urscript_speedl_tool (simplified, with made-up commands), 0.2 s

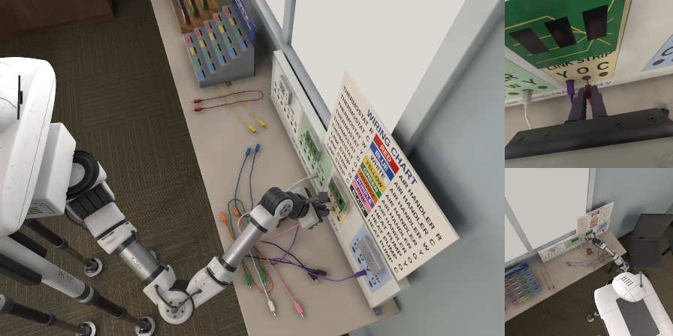R 214 972 447, 68 70 22, 31 0 -95, 11. Base. Camera 1850, 0 85 53, 100 0 0

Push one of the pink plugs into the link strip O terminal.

speedl(in_tool([0.029, -0.002, 0.030, 0.00, 0.00, 0.00]), a=5)
rq_move(255)
set_base([0.000, 0.000, 0.00])
